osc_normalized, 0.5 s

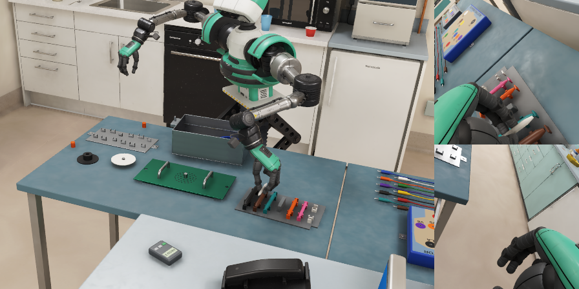R 449 -330 972, -1 0 -100, 97 26 0, 25, tips 15 27 125, 24 67 126, 6 66 125, -10 40 66, -21 39 60. L 370 696 921, 3 -4 -100, 61 -79 5, 3, tips 15 -38 125, 23 -56 125, 6 -55 126, -10 -42 56, -22 -42 51. Base. Camera 1170 1825 1750, -43 -78 -45, -89 46 6

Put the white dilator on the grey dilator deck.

[0.000, 0.000, 0.000, 0.000, 0.000, 0.000, 0.48, 0.000, 0.000, 0.000, 0.000, 0.000, 0.000, 0.000, 0.000, 0.000, 0.000, 0.000, 0.000, 0.000, 0.000, 0.000, -0.014, 0.036, 0.002, -0.004, -0.001, 0.042, 1.00, 0.000, 0.000, 0.000, 0.000, 0.000, 0.000, 0.000, 0.000, 0.000, 0.000, 0.000, 0.000, 0.000, 0.000, 0.000, 0.000, 0.000, 0.000]
